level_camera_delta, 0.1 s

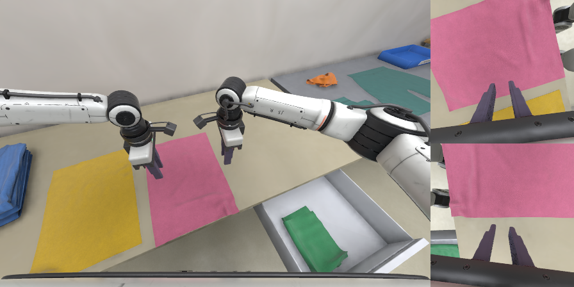R 39 470 331, 0 100 0, -20 0 98, 30. L -192 469 274, 1 100 1, 20 1 -98, 30. Base. Head 0 50. Camera 1373, 0 77 64, 100 0 0

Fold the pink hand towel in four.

R470503527500486500500 L459504502500486500500
